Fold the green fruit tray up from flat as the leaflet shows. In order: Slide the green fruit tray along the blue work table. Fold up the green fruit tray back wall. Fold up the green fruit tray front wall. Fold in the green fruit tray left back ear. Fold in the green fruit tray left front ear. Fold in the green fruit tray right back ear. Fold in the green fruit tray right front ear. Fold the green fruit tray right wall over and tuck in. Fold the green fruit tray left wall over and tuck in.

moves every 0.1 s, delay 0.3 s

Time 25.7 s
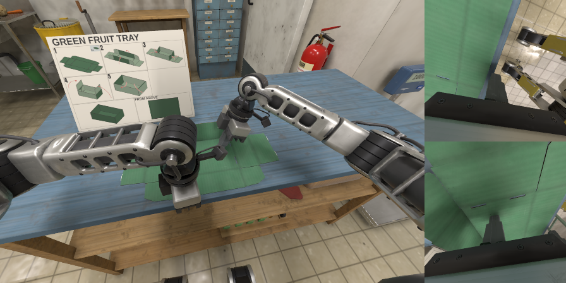C547 R505603335465593488521495402000e581565299 L484602291497600499528500404000e415559286 E493547

L497503507e497491502
L497503509
L498502510500499499500
L498500508502499493500
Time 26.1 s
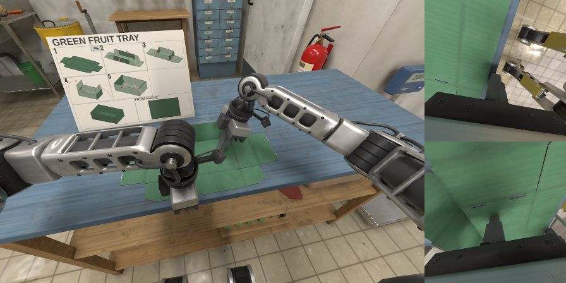C546 R505603335464593488521495402000e581565299 L483604292497600499524500403000e413556287 E493547

L499496507504499486500
L499491507505502482500
L500487507505505482500
L500485509505506482500
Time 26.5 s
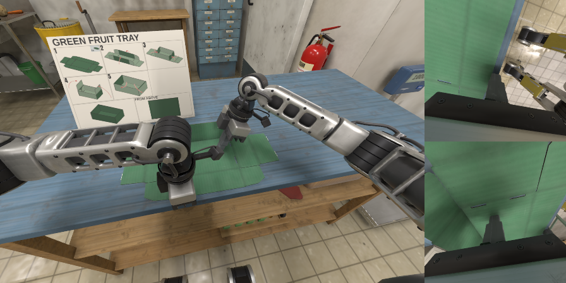C547 R505603335464593488521495402000e581565299 L482604294504600500525499403000e407556283 E493547

L500484510504506483500
L499483512504503486500
L499484511502500490500
L498485514501498495500
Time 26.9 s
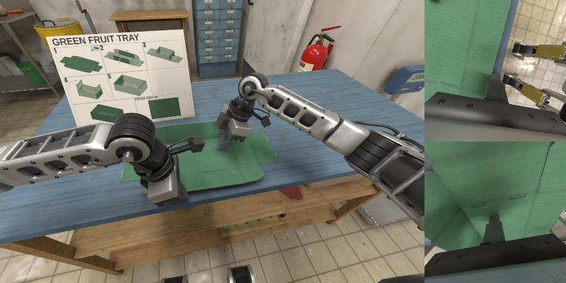C547 R505603336464593488521496402000e581565298 L482598296530595505517499402000e395556274 E493547

L497487518500498498500
L496493524
L494499530500499500500
L493505536
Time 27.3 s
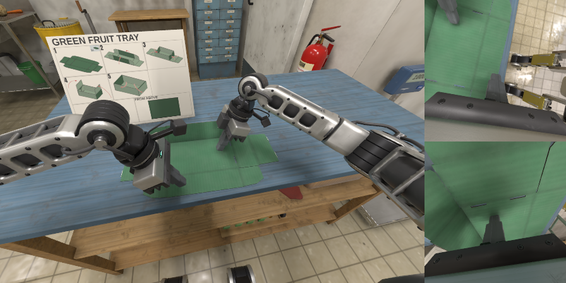C547 R505603336464593488521496402000e581565298 L481591301541591507517500401000e392554272 E493547

L493508540
L492507542
L492503540
L495500525
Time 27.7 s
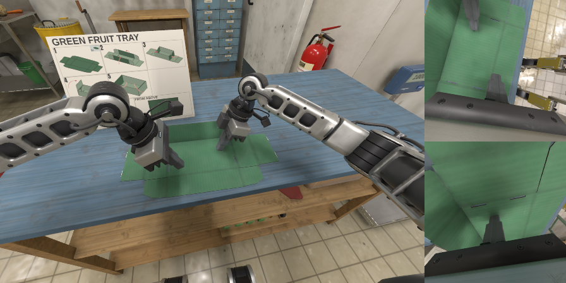C547 R505603336464593488521496402000e581565298 L479592315542591507518500402000e395554275 E493547

hold
hold
L500501500
hold
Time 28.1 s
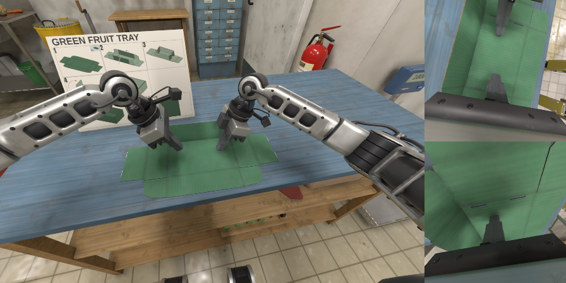C547 R505603336464593488521496402000e581565298 L476592328542591507518500402000e399554278 E493547

hold
L500501500
hold
L500501501
L500501501
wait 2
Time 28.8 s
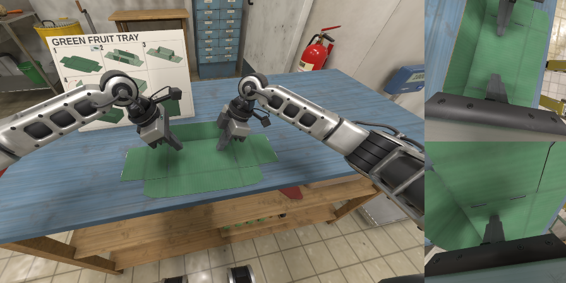C547 R505603336464593488521496402000e581565298 L476593328542591508518500402000e399554278 E493547

L503503484499500504500
R500509498 L505505467498499508500
L506506458498499510500
R500510498 L506507454497499511500
L507508453497498512500
R500511498 L507508454497498513500
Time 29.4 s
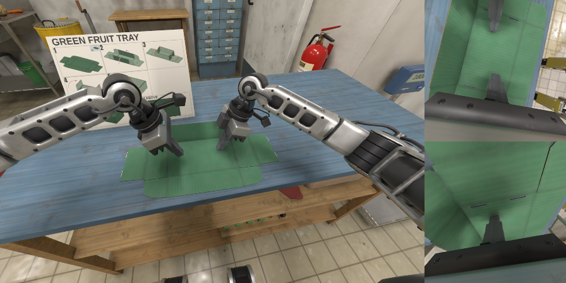C547 R505603336464593488521496402000e581565298 L478594319534594507519500402000e398553278 E493547

L506510462497499514500
R500512498 L504512472496500515500
L503512484496500514500
R500513498 L501510493497500511500
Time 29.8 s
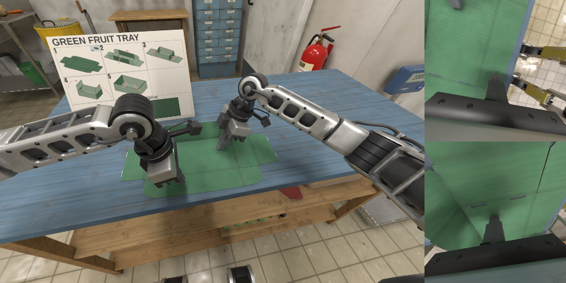C547 R505603336464593488521496402000e581565299 L481598298516599504522500402000e403554282 E493547

L500506498498500506500
hold
hold
hold
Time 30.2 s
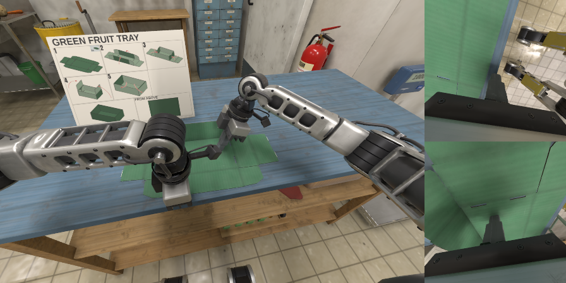C547 R505603336464593488521496402000e581565299 L481602292497600500522500402000e411554286 E493547

hold
L500500502
hold
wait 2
L500506503
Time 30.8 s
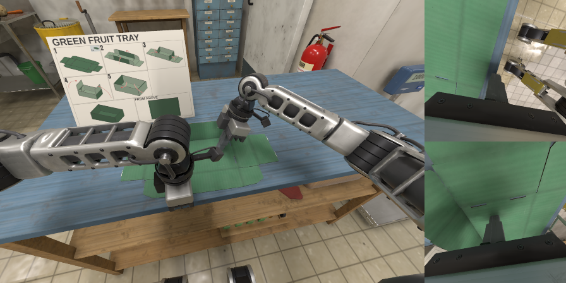C547 R505603336464593488521496402000e581565299 L482602292497600499522500402000e411554287 E493547

L499510506
L499508507
L499504508500500501500
L498504511
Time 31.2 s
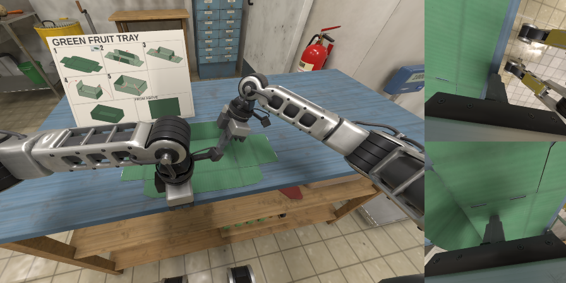C547 R505603336464593488521496402000e581565299 L481604293497600499522500402000e411555286 E493547

L498504512501499499500
L498501511502499492500
L498498509504500486500
L499493509505502483500
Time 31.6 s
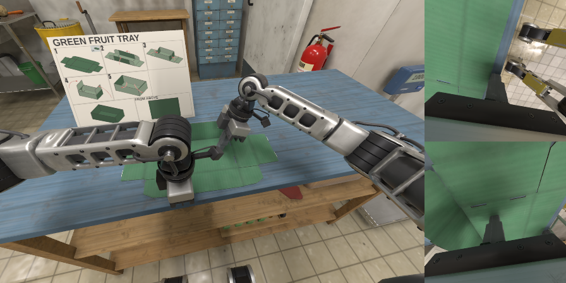C546 R505603336464593489521496402000e581565299 L481604295498600498521499402000e411555287 E493547

L500488510505504482500
L500485511505506482500e473496479
R500513496 L500484513504506483500e475495480
L500483514504502486500
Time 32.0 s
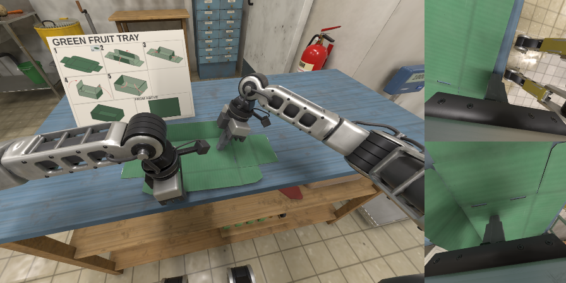C546 R505603336464593489521497402000e581565299 L481601296521598502517498402000e400556278 E493547

L500483515503499489500
L500484517502497494500
L499487521
L497492527
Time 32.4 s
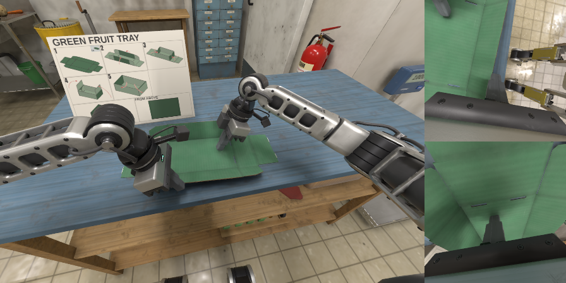C547 R505603336464593489521497402000e581565299 L480594300540591504512499401000e392554271 E493547

L496499533501499500500
L494506539
L493509543
L493508544
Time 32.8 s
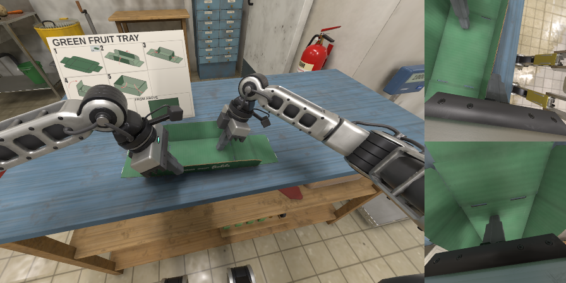C547 R505603336464593489521497402000e581565299 L479591310542591506514500401000e393553274 E493547

L494502542
L496500527
hold
L500501501
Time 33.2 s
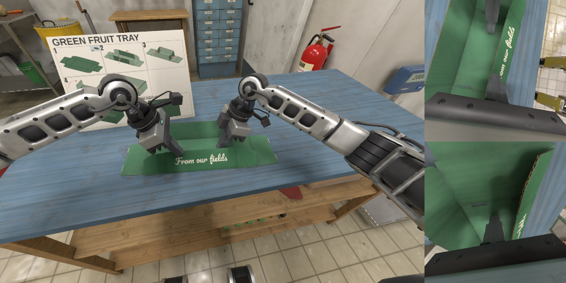C547 R505603336464593489521497402000e581565299 L476593328542591506515500401000e399553279 E493547

hold
hold
hold
hold
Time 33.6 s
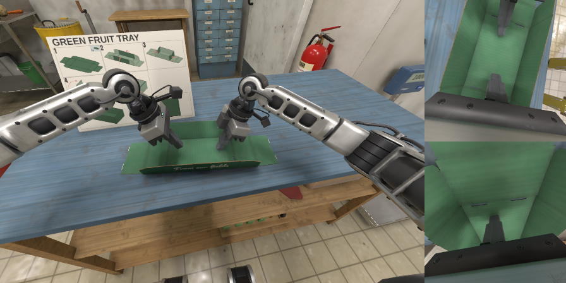C547 R505603336464593489521497402000e581565298 L476593330542591506515500401000e399552279 E493547

hold
L484504503500501500500
L468507506500502500500
L459508507499503500500
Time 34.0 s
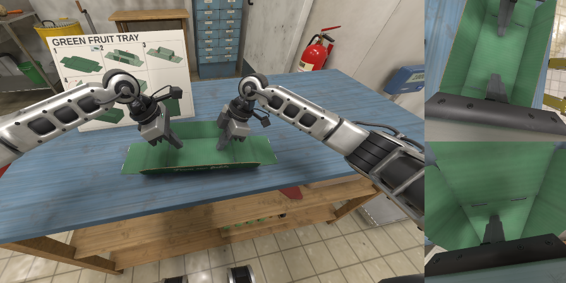C547 R505603336464592489521497402000e581565298 L476593330542591507515500401000e399552279 E493547

L457508508500503501500
L457509509502503501500
L458509511503502502500
L463508521505501503500
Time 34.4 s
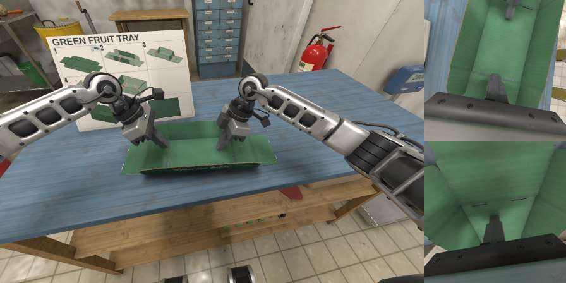C547 R505603336464592489521497402000e581565298 L460596333541591505511501401000e393552273 E493547

L469507531506501504500
L478506538506501504500
L488505539506500502500
L508504531505500496500
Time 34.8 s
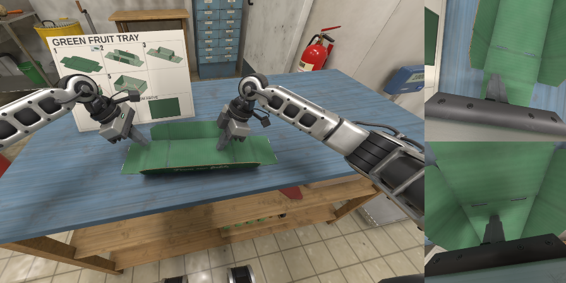C547 R505603336464593489521497402000e581565298 L443599342538592510508508401000e391552271 E493547

L523503516502501490500
L521502487496501492500
L514501463492500496500
L520499457491500498500
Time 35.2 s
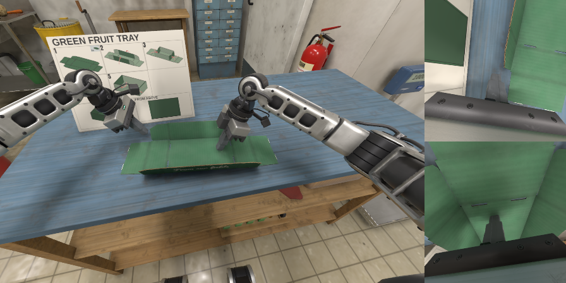C547 R505603336464592489521497402000e581565298 L445601354544589515508513401000e397553277 E493547

L532498463492500500500
L541497478495500503500
L545498494498500505500
L540499509499500506500
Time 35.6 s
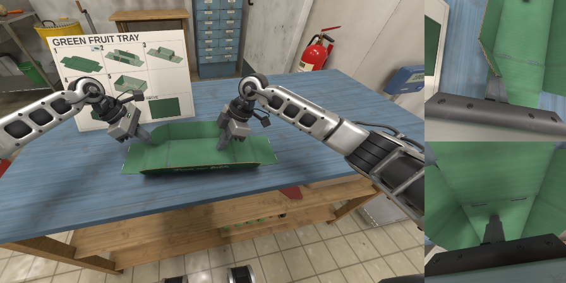C547 R505603336464593489521497402000e581565298 L455600338546588505508502400000e393555273 E493547

L530501519499500506500
L519502521499500504500
L510503517
L504501511
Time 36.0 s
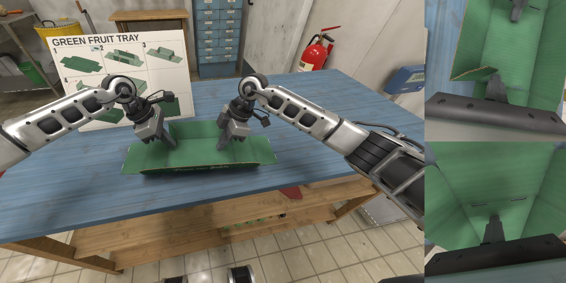C547 R505603336464592489521497402000e581565298 L471600339539592503508500400000e404554282 E493547

L501500504501500499500
L494497490501500498500
L484495477501500496500
L470496475500500495500
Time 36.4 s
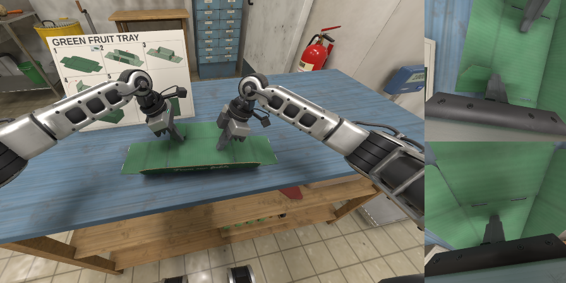C547 R505603336464593489521497402000e581565298 L474600344537593503508500400000e409553286 E493547

L460498477500500496500
L458501474500500499500
L460503469499500503500
L463503465499500504500
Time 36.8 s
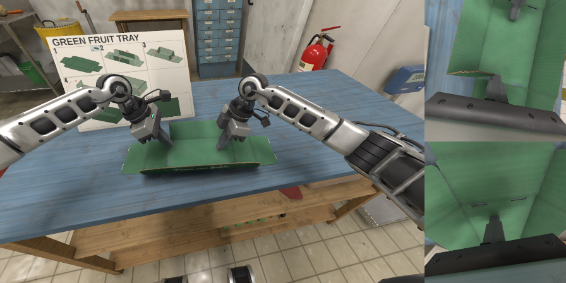C547 R505603336464592489521497402000e581565298 L462598334543590504508501400000e395554275 E493547

L467503461499501504500
L477504456499501504500e476487464
L491505455
L511504468499500495500
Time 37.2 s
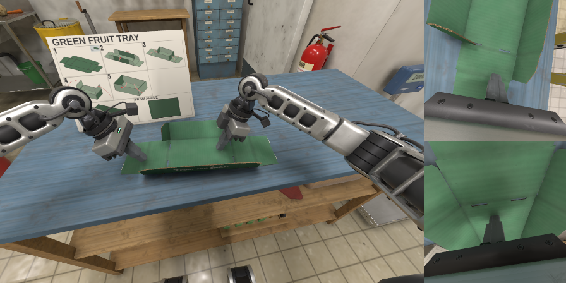C547 R505603336464592489521497402000e581565298 L446599318538592504508501400000e381552259 E493547

L526503487500500488500
L520502516500500491500
L508502539
L512500547
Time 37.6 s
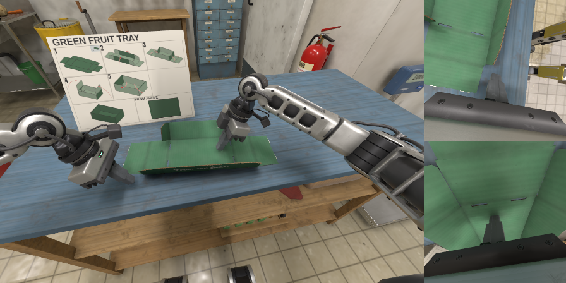C547 R505603336464592489521497402000e581565298 L449601305544590504508501400000e376550249 E493547

L525498543
L537496530500500503500
L543497515500500506500
L540500498500500507500
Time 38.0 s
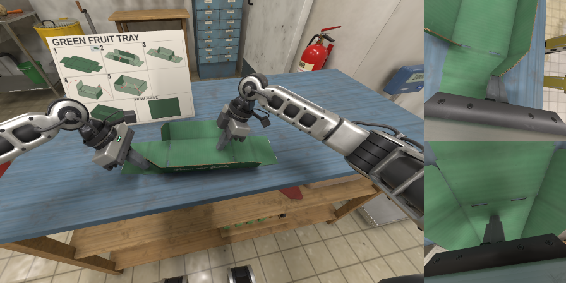C547 R505603336464593489521497402000e581565298 L456600322547588503508500400000e385554264 E493547

L532502488500499506500
L521502485500499504500
L512502486
L506502491
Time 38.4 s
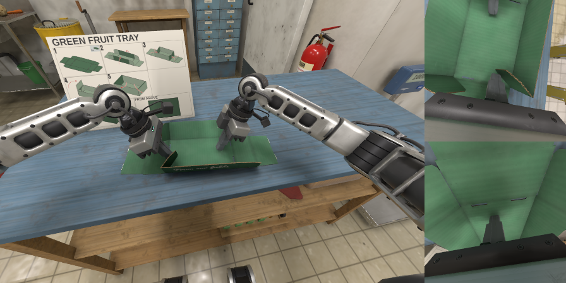C547 R505603336464592489521497402000e581565298 L473600323538592503508500400000e396555275 E493547

L501501498
L491498511500500498500
L482493521500500496500
L478482518503501499500
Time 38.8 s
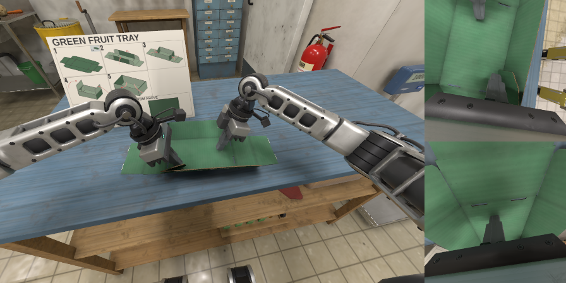C547 R505603336464592489521497402000e581565298 L476600319537593503508500400000e396555276 E493547

L479471511505501503530
L491461512507500505500
L505460518508499506540
L515473529508499506540
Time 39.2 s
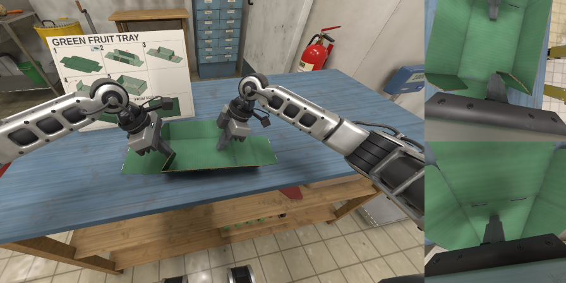C547 R505603336464592489521497402000e581565298 L467592326538592507508505400000e393551274 E493547

L517491540506499505540
L515505546503500503540
L511515546501500501520
L507529536501500500500
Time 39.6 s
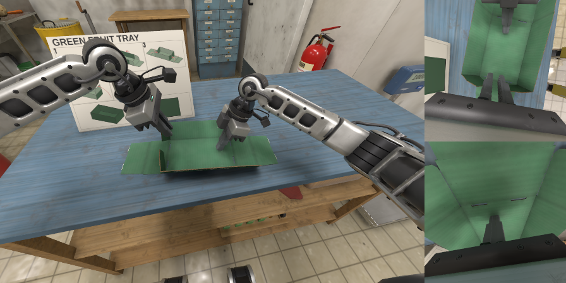C547 R505603336464592489521497402000e581565298 L472581337530594518508516402039e401544283 E493547

L504540521
L503538501
L503528484
L502517477
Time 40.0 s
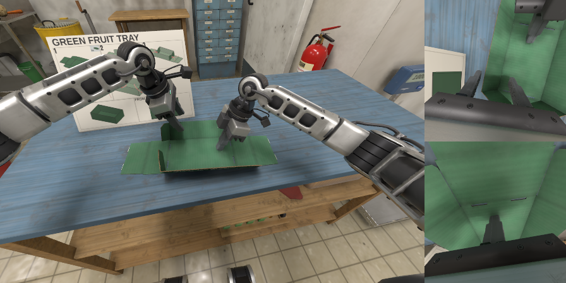C547 R505603336464592489521497402000e581565298 L476591352529594519507517402059e412548289 E493547

L502516474
L501518483
L500517495
L500511500
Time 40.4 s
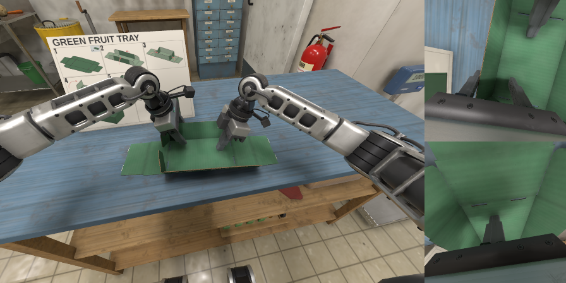C547 R505603336464593489521497402000e581565299 L477599344529594520508518402060e407552285 E493547

hold
hold
R500503496
R503494497498500499500
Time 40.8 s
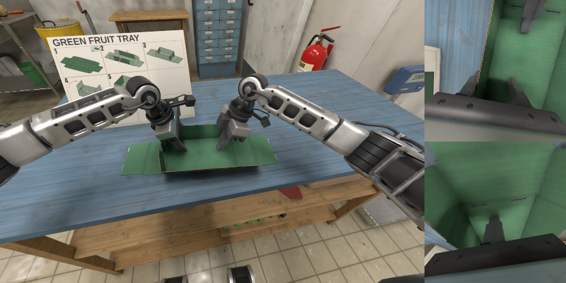C546 R505603336464593489521497402000e581565299 L477602343530594519508518402059e407554285 E493547

R519492502499502500500
R537493509501505502500e526498488
R547496512502506502500
R549497514502506502500
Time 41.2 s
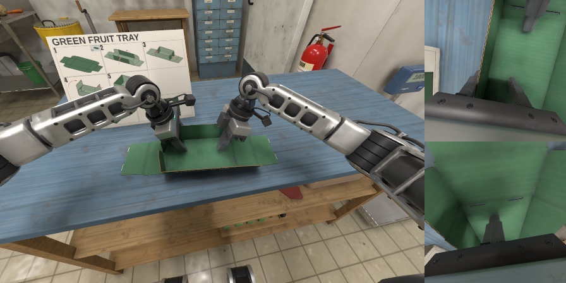C547 R508601336464593489520496402000e583564298 L477601343530594518508517402059e407553284 E493547

R546498521502505501500
R541500529502504499500
R528502540501503498500
R514505546500501497500
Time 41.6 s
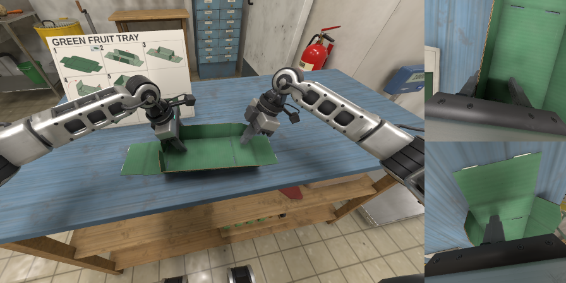C547 R529600342461592495511499401000e596562291 L477601343530594518508517402059e407553284 E493547

R491505536500500504500
R474503518500500510500
R480502488500500508500
R492502463500500503500
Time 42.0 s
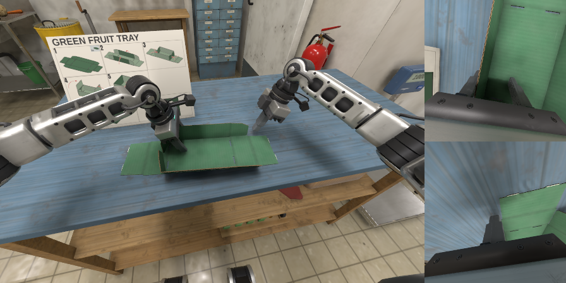C547 R535601359460592496509500400000e589559297 L477601343530594518508517402059e407553284 E493547

R489500454
R475498457
R462497471499500497500
R457498486499500494500
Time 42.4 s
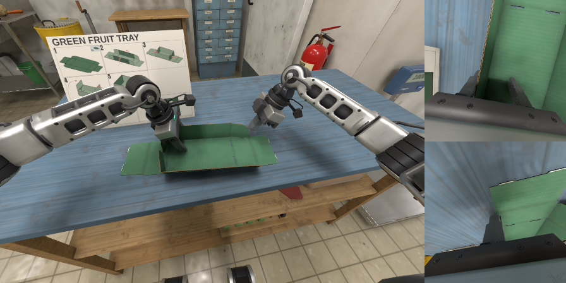C547 R528601347453588497509501400000e595563291 L477601343530594518508517402059e407553284 E493547

R460499502500500494500
R467501513501500494500
R479503515
R489503513
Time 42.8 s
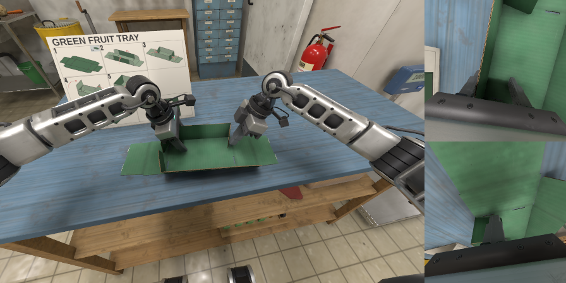C547 R511600340460591497508500400000e587565296 L477601343530594518508517402059e407553284 E493547

R495502509500500500500
R499500503
R508498492500500502500
R519496482499500504500
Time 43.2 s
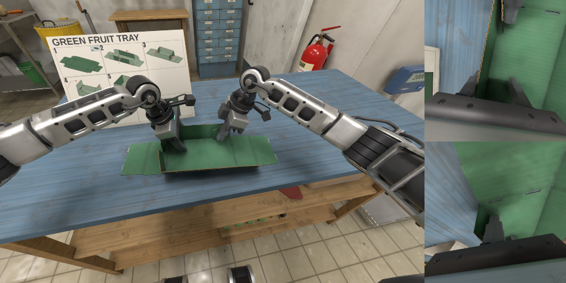C547 R505601345463593497508500400000e579563300 L477601343530594518508517402059e407553284 E493547

R533496482499500505500e535505479
R542498485499500504500
R545501481500499501500
R544502476500499497500
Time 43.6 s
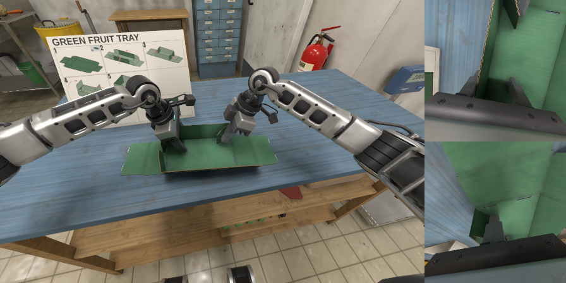C547 R513599339458591497508500400000e589565295 L477601343530594518508517402059e407553284 E493547

R543503472500500495500
R539503468500500495500
R530504461499500496500
R517505457
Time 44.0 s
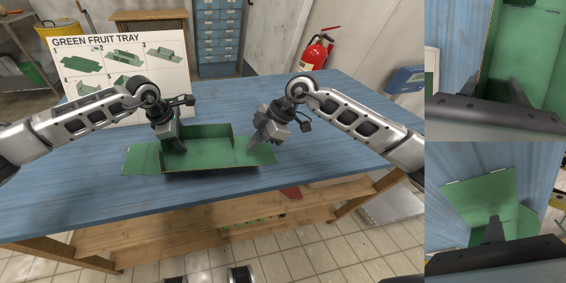C547 R533599329461592497509501400000e606562282 L477601343530594518508517402059e407553284 E493547

R494505466499500505500
R477503482499500512500
R479502512499500509500
R486501538
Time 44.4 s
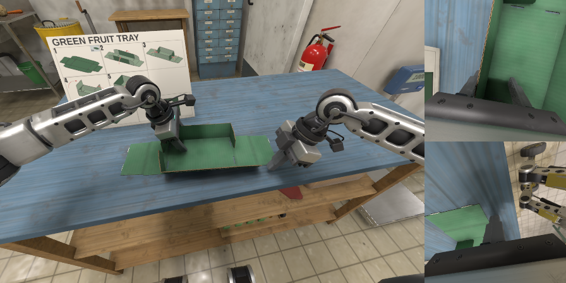C547 R539601312461592497509501400000e617556269 L477601343530594518508517402059e407553284 E493547

R479499545499500501500
R467497538
R458497523500500497500
R456498507501500494500
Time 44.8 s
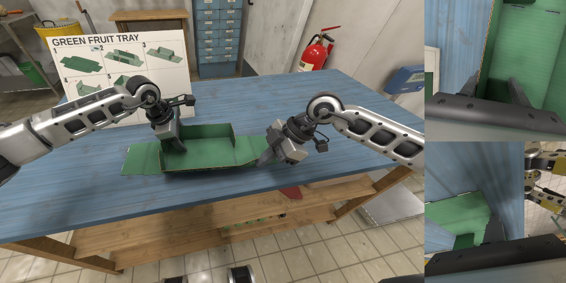C547 R530601323453588496509500400000e609563278 L477601343530594518508517402059e407553284 E493547

R461499492501500493500
R470501483501500493500
R482503482
R492502487
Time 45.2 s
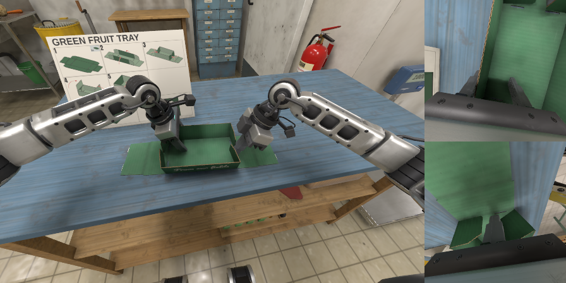C547 R512600327460591496509500400000e593566291 L477601343530594518508517402059e407553284 E493547

R503499503500500502500
R514496519500500503500
R528496525500500500500
R539497522500500495500
